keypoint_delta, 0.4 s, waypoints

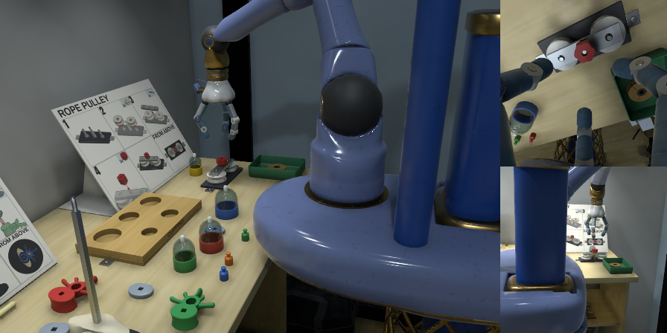R -94 349 1172, 0 100 1, 96 0 27, 66, tips 0 -42 146, 35 20 147, -35 21 147. Base. Camera 494, -1 36 93, 100 3 0

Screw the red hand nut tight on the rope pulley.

R505441491458500486543499510t500478500i519512500m480510500
